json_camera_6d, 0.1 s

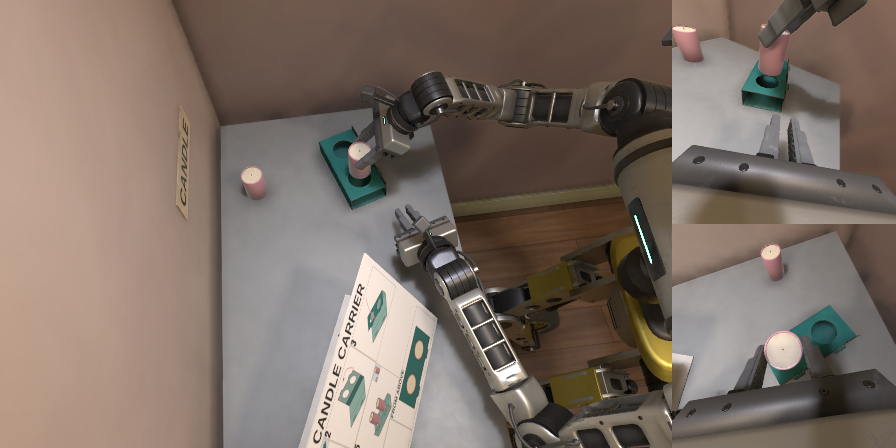R 51 -147 1049, -57 40 72, -4 -89 46, 47. L 142 -22 1051, -33 -57 75, 92 -37 12, 13. Base. Camera 994, -5 -47 -88
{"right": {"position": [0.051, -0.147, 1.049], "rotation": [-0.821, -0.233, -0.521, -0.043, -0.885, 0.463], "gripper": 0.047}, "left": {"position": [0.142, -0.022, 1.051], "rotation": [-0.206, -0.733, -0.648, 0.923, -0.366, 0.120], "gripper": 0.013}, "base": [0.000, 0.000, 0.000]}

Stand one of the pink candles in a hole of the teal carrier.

{"right": {"position": [0.051, -0.144, 1.055], "rotation": [-0.821, -0.232, -0.522, -0.044, -0.885, 0.463], "gripper": 0.037}, "left": {"position": [0.142, -0.022, 1.051], "rotation": [-0.206, -0.733, -0.649, 0.923, -0.366, 0.120], "gripper": 0.013}, "base": [0.000, 0.000, 0.000]}
